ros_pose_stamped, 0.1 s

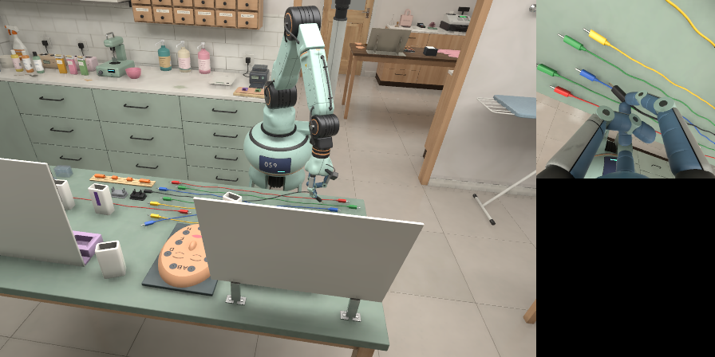R 402 175 81, 9 1 -100, 0 -100 -1, 15, tips 0 29 102, 8 4 144, -8 4 144. Base. Camera 1378 95 755, -84 -8 -54, -12 99 4
pose: {position: {x: 0.4021, y: 0.1747, z: 0.0814}, orientation: {x: -0.999, y: -0.001, z: -0.045, w: 0.005}}
gripper: {position: 0.0147}
thumb: {thumb_x: 0.0000, thumb_y: 0.0286, thumb_z: 0.1021}
index: {index_x: 0.0076, index_y: 0.0036, index_z: 0.1440}
middle: {middle_x: -0.0084, middle_y: 0.0037, middle_z: 0.1439}
base: {forward: 0.0000, left: 0.0000, turn_left: 0.000}

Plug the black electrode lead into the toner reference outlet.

pose: {position: {x: 0.4250, y: 0.2119, z: 0.1136}, orientation: {x: -0.997, y: -0.017, z: -0.049, w: -0.065}}
gripper: {position: 0.0000}
thumb: {thumb_x: 0.0000, thumb_y: 0.0285, thumb_z: 0.1021}
index: {index_x: -0.0014, index_y: 0.0026, index_z: 0.1398}
middle: {middle_x: 0.0007, middle_y: 0.0028, middle_z: 0.1398}
base: {forward: 0.0000, left: 0.0001, turn_left: 0.000}
